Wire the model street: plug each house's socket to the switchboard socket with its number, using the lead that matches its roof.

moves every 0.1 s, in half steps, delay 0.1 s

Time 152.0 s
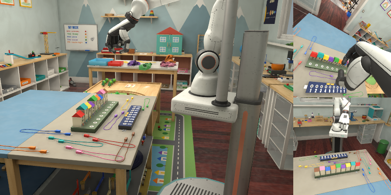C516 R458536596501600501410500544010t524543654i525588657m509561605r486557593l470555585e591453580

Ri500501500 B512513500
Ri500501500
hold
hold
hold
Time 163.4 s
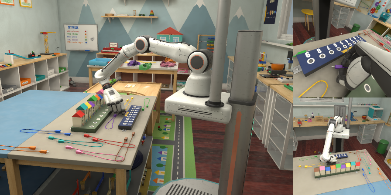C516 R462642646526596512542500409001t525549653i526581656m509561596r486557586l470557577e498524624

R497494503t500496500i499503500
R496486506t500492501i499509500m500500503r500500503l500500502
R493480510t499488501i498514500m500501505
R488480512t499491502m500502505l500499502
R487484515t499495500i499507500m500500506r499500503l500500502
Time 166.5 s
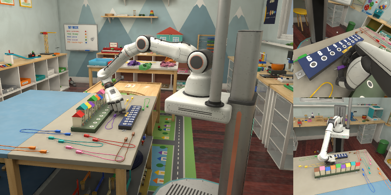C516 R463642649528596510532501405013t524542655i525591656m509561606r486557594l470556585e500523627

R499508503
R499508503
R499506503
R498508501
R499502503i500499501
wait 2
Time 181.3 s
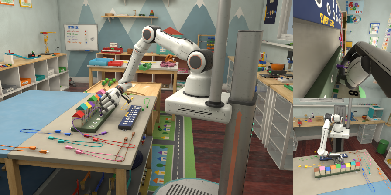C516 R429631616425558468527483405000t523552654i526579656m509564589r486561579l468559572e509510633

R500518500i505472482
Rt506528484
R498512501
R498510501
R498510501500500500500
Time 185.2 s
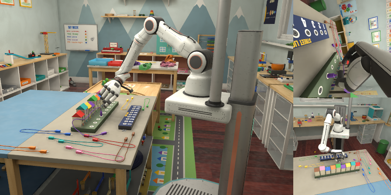C516 R438617605454582467521474406013t524542655i525591657m509562603r486558590l469556582e512494623

R504484395510484448500m499500503r500500503l501500502
R503496389515484450500m500500502r500498504l501500502
R502512387520484452500m500500501r500499502
R501524390523486453500r500499502l500499502
R500540402526492456500
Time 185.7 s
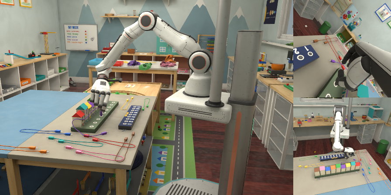C516 R441619579496598478523480405012t525543654i525591657m509562605r486557593l469556584e502493602

R500552417530498458500
R499558439528502465500l501500500
R498558461525506473500
R498546486518508481500
R498534496512506488500
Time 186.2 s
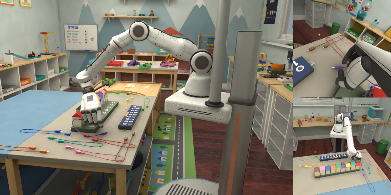C516 R442633565527596503518498402012t525543654i525591657m509562605r486557594l470555585e492507588

R498520501506504495500
hold
hold
hold
hold
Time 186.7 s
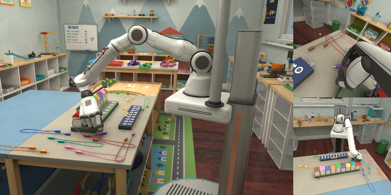C516 R442635565529596505516500401012t525543654i525591657m509562605r486557594l470555585e491509587

hold
R505502496t500501500i500498499
R510506487t500505499i501494498m500500497r500501497l500501498
R511510486t500502499i500497499m500500499r500500499l500501500
R509516490501502502500t500506498i501494498m500500497r500501497l500501498
R504520494t500498501i500502501m500500502r500500501l500499501
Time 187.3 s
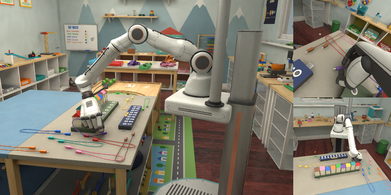C516 R444637562529596505516501401006t525546653i525587655m509561603r486557592l470556584e491507586

R502522499
R499522503
R497518503r500500501
R497512503
R499510503498500501500
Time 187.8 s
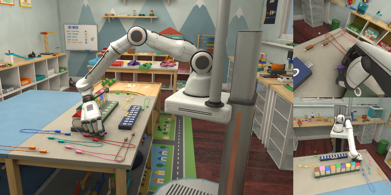C516 R444642562529596505515501401010t525544655i525589656m509561605r486557594l469555584e490510586

hold
hold
Rt500503500i500497500
R499504503500498500500t500505500i500495500
hold
R499502503499500498500i500495500
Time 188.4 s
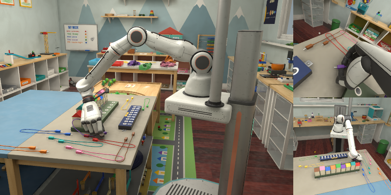C516 R444642562528596505516500401004t525548654i525585656m509561605r486557594l469555584e490511586

Rt499502500i500495500
R501502502500500500500
Rt500500499i500499499
Rt501504498i501496497m500501497r500500497l501501497
Rt501508496i501492495m500500495r500500496l501501496
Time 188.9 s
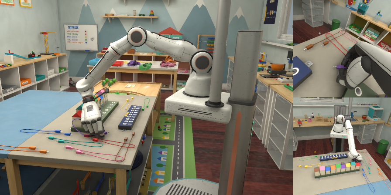C516 R445642562528596505516500401001t525549654i526582656m509561604r486557593l470555584e490511586

Rt501505498i501494498r500500496
Rt500503500i500497500m500500495r500500496l501501496
Rm500500496r500500496
Rt500504499i500496499m500500496r500501496l501501497
Rm500500496r500501496l500501497
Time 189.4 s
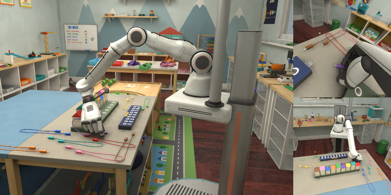C516 R445642562528596505516500401000t525551654i526581656m509562597r486557586l470557578e490511586

Rt500505498i501495498m500500496r500501496l500501497
Rm500500496r499501496l500501497
Rm500501496r499501496l500501497
hold
R499486503499498503500m500502498r500502498l500501498
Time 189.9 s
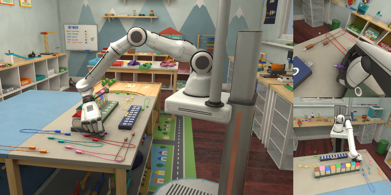C516 R445642562528596505516500401000t525551654i526581656m509563591r486559581l469559573e490511586

R499458503498494505500
R501424502496490511500m500501499r500502499
R501396502496486515500
R501380502495484518500
R501376502493482518500t501507498i501494498
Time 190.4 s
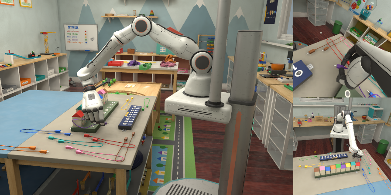C516 R444621562516599504526500403000t525551654i526581656m509564589r486560579l469559572e499492585

R501376502490482517500t501508497i501493497
R502376504489482516500t501509496i501492496
R502376504489480516500i502491495
R502380504487480515500t501511495i502490495
R499378503487482515500
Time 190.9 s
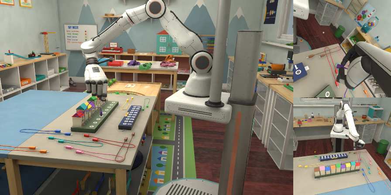C516 R444584561496600495544497410000t525551654i526580656m509564589r486560579l469559572e515473585

R500376504487482515500i502489495
R502380504486480513500
R501380506484480514500
R507384510482478514500
R520388515479474516500
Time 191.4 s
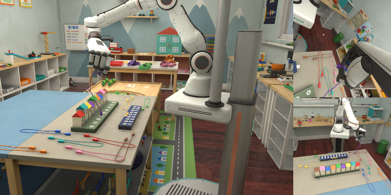C516 R445550561483596479561494421000t525551654i526580657m509564589r486560579l469559572e529464585

R533434529476474515500
R545508548473472514500
R544572559474472511500
R532604562476476511500
R525616561477478508500
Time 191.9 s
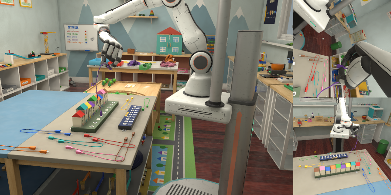C516 R455560572478586453579488440000t525551654i526580657m509564589r486560579l469559572e531464592

R524616559479478507500
R529616555481478506500
R531616550481480506500
R533618544483480505500
R537618543482480504500
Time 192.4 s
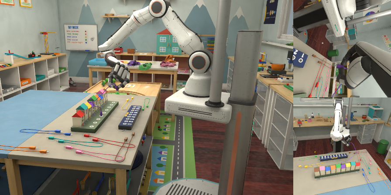C516 R463587583483574435589483458000t525551654i526580657m509564589r486560579l469559572e515478605

R537616538482480504500
R536620537482480504500
R529612531486480502500
R521600523487484501500
R511580515491488500500
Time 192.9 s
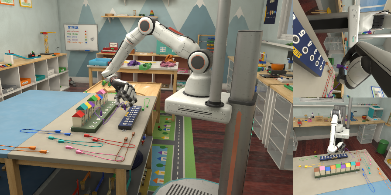C516 R473616590495560420596480479000t525551654i526580657m509564589r486560579l469559572e502503616

R501558508496492500500
R497534503500496500500
R497516503503498501500
Rt502509496i501491496r499501499
Rt502506498i501494498m500500499
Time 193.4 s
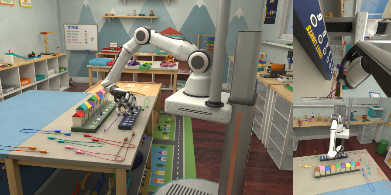C516 R473624591498557418597480484000t525551654i526580657m509564589r486561579l469559572e499511617

Rt501505498i500496498
R498502501t501505498
hold
hold
R499504503498500501500
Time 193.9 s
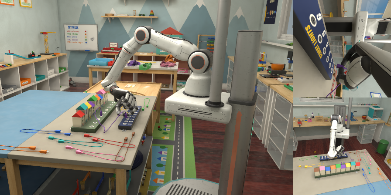C516 R473624591498558418597480484000t526551655i526581657m509564588r485561579l469559572e499510617

R496508502
R496510502497500503500
R496508502498502505500
R499508503498502505500
R499510503
